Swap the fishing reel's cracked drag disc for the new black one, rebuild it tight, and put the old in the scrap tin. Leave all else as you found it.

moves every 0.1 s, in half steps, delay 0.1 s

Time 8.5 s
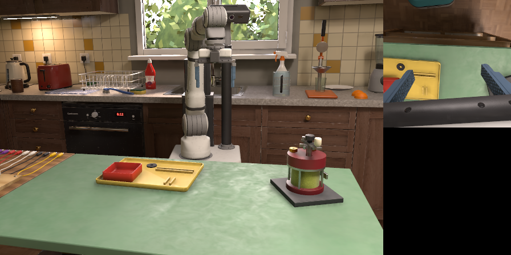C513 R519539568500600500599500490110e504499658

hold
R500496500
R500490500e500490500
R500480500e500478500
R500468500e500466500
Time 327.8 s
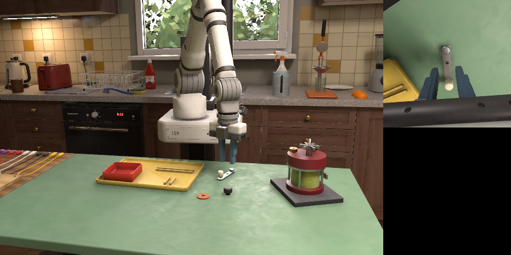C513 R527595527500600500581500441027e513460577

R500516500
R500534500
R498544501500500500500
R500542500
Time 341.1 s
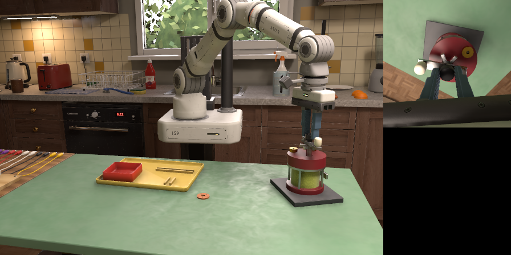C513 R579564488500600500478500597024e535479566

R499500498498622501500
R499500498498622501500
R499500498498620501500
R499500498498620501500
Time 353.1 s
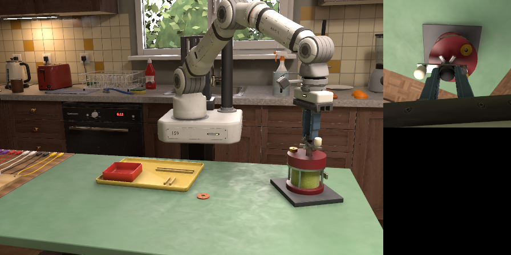C513 R579564488500600500492500600024e536479566

R502500499498622501500
R502500499498622501500
R501500497497622499500
R501500497497622499500
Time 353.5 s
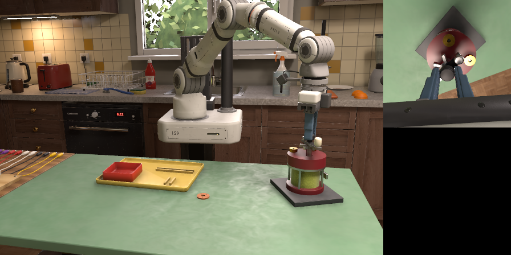C513 R579564488500600501570499571024e536479566

R501500497498624501500
R501500497498624501500
R501500497498622501500
R501500497498622501500
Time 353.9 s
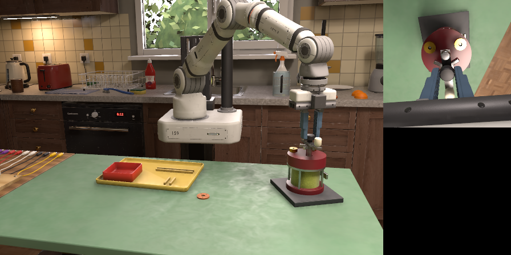C513 R579564489501600501600499493024e535479566

R499500498499622503500
R499500498499622503500
R499500498499622503500
R499500498499622503500
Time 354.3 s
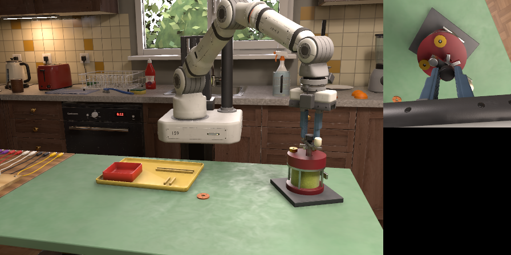C513 R579564488500600500561500420024e535479566

R499500498498622501500
R499500498500624500500
R499500498500624500500
R499500498498622501500
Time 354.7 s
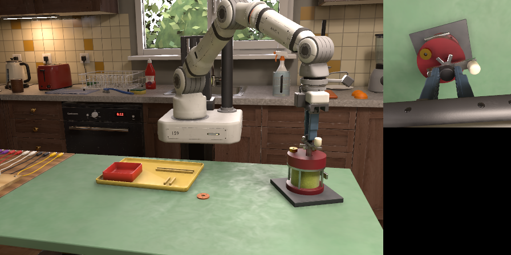C513 R579564488500600500479500402024e535479566

R499500498498622501500
R499500498500596500500
R499500498500552500500
hold
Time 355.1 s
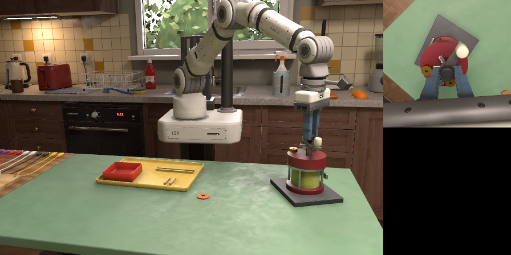C513 R579564488501600500424500435024e535479566

hold
hold
R500500500500500500510
R500500500500500500509
hold
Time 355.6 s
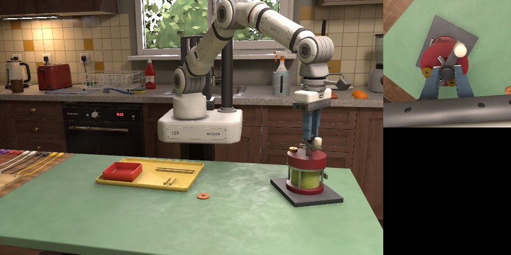C513 R579564488500600500423500436030e535479566

R500498500500498500500
R498498501500474500500
R498500501500430500500
R500500500500394500500
